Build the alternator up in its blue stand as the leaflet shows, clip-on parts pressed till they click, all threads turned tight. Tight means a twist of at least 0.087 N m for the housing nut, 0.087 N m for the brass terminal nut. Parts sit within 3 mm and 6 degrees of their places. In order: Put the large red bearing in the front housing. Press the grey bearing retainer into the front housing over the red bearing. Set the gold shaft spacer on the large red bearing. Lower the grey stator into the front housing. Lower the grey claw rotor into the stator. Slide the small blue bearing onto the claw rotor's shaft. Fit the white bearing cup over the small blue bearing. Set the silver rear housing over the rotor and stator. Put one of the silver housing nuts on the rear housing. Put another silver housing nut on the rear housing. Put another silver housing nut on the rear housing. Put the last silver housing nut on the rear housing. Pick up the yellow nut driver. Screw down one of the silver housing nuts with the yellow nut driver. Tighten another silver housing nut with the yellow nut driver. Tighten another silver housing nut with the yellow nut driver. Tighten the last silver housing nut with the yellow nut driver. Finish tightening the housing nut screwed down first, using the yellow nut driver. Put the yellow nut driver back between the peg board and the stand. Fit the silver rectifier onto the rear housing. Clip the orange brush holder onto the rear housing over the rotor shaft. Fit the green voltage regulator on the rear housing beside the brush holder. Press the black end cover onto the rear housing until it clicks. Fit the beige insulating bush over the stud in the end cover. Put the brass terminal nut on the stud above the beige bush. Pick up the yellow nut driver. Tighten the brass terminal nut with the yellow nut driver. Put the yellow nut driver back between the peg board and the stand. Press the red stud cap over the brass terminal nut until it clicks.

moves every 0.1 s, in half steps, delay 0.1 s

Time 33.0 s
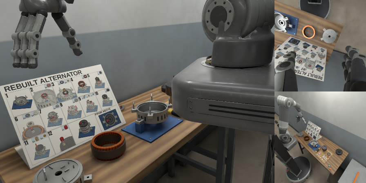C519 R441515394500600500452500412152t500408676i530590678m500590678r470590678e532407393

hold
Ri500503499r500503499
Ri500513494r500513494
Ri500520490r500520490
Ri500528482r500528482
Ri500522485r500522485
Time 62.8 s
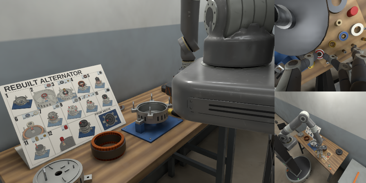C519 R556593485500600500599500511015t500480676i530603673m500518678r470599675e551435442

R481436487500510500500i500496502
R467438477500520500500
R447444467500530500500i500499500
R433452457497536499500i500499500e457462445
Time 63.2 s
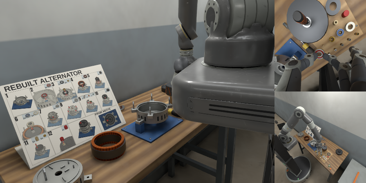C519 R552579483500600501600500503015t500480676i530599675m500518678r470598675e547425432

R425458451497540499500i500498500e454466441
R422460448500542500500
R419460446500544500500i500497501
R419460446498544501500
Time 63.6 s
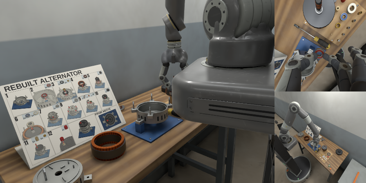C519 R533568470500600501595500468015t500480676i530596675m500518678r470598675e534415414

R422464448498542501500
R426470453498540501500
R438488459498534501500
R452510469500526500500
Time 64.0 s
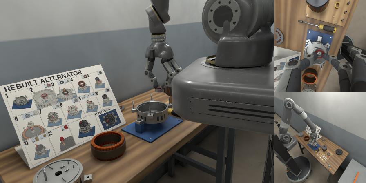C519 R518561460500600500582500443015t500480676i530595676m500518678r470598675e529411403

R471536482500516500500
R486556490498508501500
R495566497
R500564500500500500500e481534552
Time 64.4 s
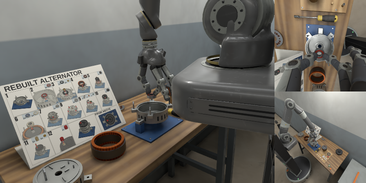C519 R511568455500600500573500431015t500480676i530595676m500518678r470598675e522414405

R502552499
R500538500
R500522500
R500510500
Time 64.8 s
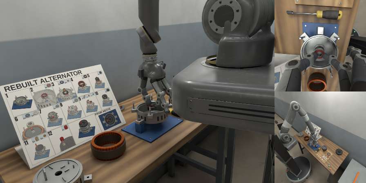C519 R511580455500600500573499431015t500480676i530595676m500518678r470598675e518421415

R500502500
hold
hold
hold
hold
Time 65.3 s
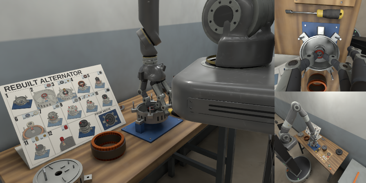C519 R511581455500600500573500431015t500480676i530595676m500518678r470598675e518422416

R502506499494500506500
R503512497487500513500
R504512501487500513500
R503510503490500509500
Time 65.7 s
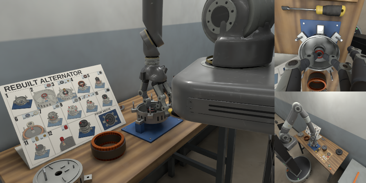C519 R511583455494600493573500431015t500480676i530595676m500518678r470598675e524423422

R501508502496500506500
R500508500
R503504503
R504502505
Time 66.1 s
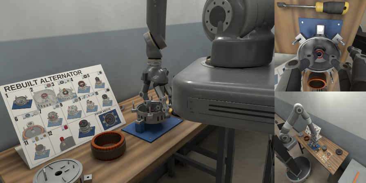C519 R511585455491599491573500432015t500480676i530595676m500518678r470598675e526425425

R501502502505500496500
R497504499511500490500
R496506495513500487500
R497506497510500491500
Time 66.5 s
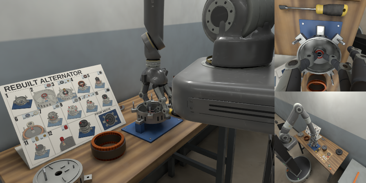C519 R511586455496600496573500432015t500480676i530595676m500518678r470598675e523425423

R497506499504500494500
R499506498
R499506498
R499506498
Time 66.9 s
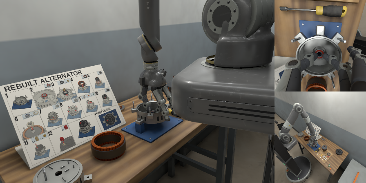C519 R511587455500600499573500431015t500480676i530595676m500518678r470598675e517426421

R500506500
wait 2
R500502500t500507498i500503499m500488496r500503498
R500500500t500503499i500514493m500494498r500512493
Rt500499500i500521488m500501499r500520487
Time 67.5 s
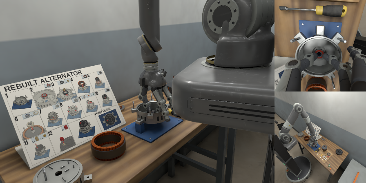C519 R511587455500600499573500431015t500479676i530596675m500517678r470599675e517426421

Rt500498500i500516490m500504500
R498498501t500497500i500516489r500513490
R498496501i500512490r500510492
R500494500
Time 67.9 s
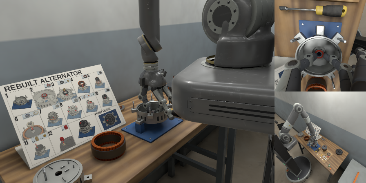C519 R511587455500600499573500432019t500478676i530619662m500520678r470619662e517426421

R500494500
R500494500i500503497
R500496500i500503497
Ri500503497
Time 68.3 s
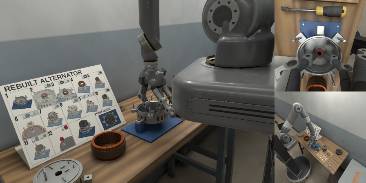C519 R511586455499600499573500432021t500476676i530619662m500521678r470625657e517425420

Ri500503497
Ri500503497
Ri500503497
R500498500t500496500m500504500
R500494500t500488500i500505496m500513500
R500488500t500485500m500515500
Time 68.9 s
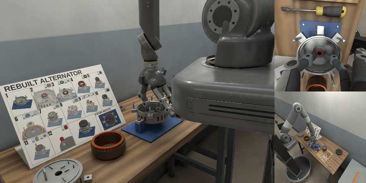C519 R511586455500600499573500432023t500476676i530616665m500522678r470625657e517425420

R501474497t500488500
R502460499i500505496
R504448507500498500500i500505496
R512442517500494500500e527470466
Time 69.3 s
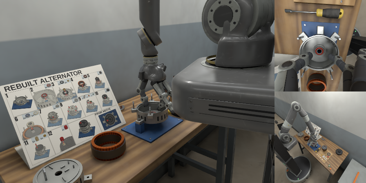C519 R511580455499600499573500432050t500462676i530621660m500536678r470625657e519421415

R523446532500488500500e534476481
R535456550500484500500e533486498
R545466567499478498500i500502498e531496517
R553474579499474498500e531506530
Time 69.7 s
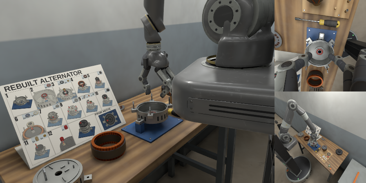C519 R516568462499600500578501438052t500461676i530623659m500537678r470625657e526415410

R559478584500472500500
R559476584500470500500
R559476584500470500500
R559478584500472500500i500503497
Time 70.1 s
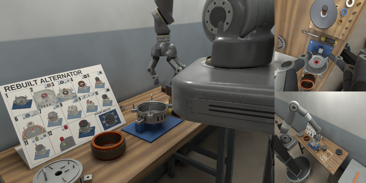C519 R530562482500600499592500460052t500461676i530623659m500537678r470625657e534418420

R559478586502472499500
R559478584502472499500
R559476584502472499500
R559476586502472499500e539526542
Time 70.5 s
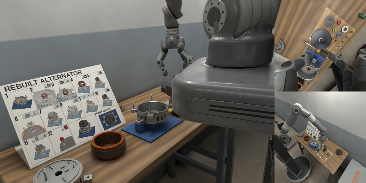C519 R542557499500600499598500478052t500461676i530622659m500537678r470625657e539422426

R559478584500472500500
R556482581501472502500
R548496569503476501500
R539512555502482499500
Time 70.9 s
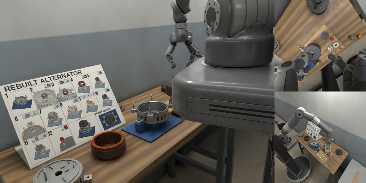C519 R555552518500600499600500501052t500461676i530622659m500537678r470625657e547429436

R527534538502488499500
R516552522502492499500
R505568509
R500576500
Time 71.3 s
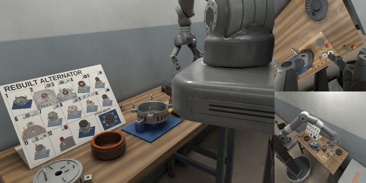C519 R561559527500600499599500512052t500461676i530622659m500537678r470625657e551438445

R499578498
R500578500
R500574500
R499568498e509536522
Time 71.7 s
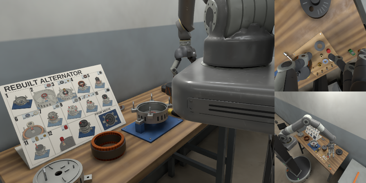C519 R561579528500600499599500512052t500461676i530622659m500537678r470625657e551449452

R499554498
R500538500
R498522501
R499512498
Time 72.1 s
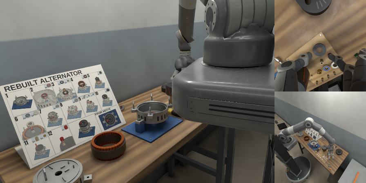C519 R561589528500600500599500512052t500461676i530622659m500537678r470625657e552454455

hold
hold
hold
hold
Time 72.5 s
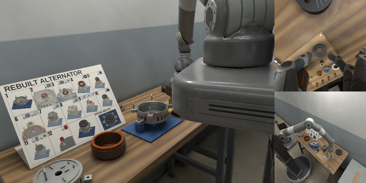C519 R561591527500600500599500512052t500461676i530622659m500537678r470625657e552454455

R500506500
R501512497
R501520497
R501524497
R501526497
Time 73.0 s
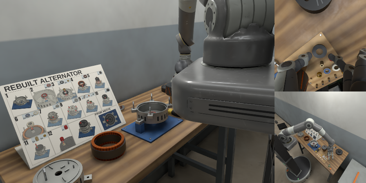C519 R561593527500600500599500512052t500461676i530622659m500537678r470625657e552456456

R500522500
R500512500
R500506500
hold
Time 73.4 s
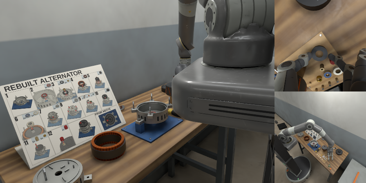C519 R561598527500600500599500512052t500461676i530622659m500537678r470625657e552459458

hold
hold
Rt500509500i500502498m500491500
Rt500512500m500487500
Rt500512500m500487500
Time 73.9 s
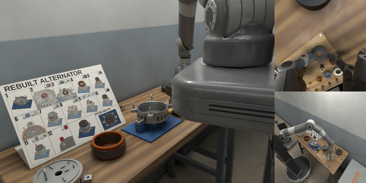C519 R561598527500600500599500512041t500466676i530622660m500530678r470625657e552459458

Rt500512500i500503497m500488500
R499502498t500502499i500503497m500496498
Rt500505497i500500499m500490496r500497502
Rt500509496i500496503m500485494r500493506
